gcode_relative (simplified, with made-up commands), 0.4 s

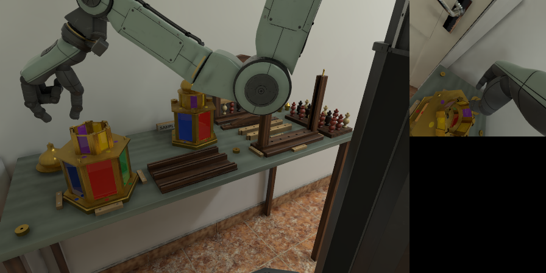R 602 0 230, 12 -19 -97, 89 46 2, 20, tips 19 29 149, 20 84 150, 8 52 90, -13 49 80. Base. Camera 201 469 423, 14 -89 -43, -99 -15 -1

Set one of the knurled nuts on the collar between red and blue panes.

G91 G1 X48.9 Y-88.5 Z-27.3 A-1.9 B-0.3 C-4.2 S19.6
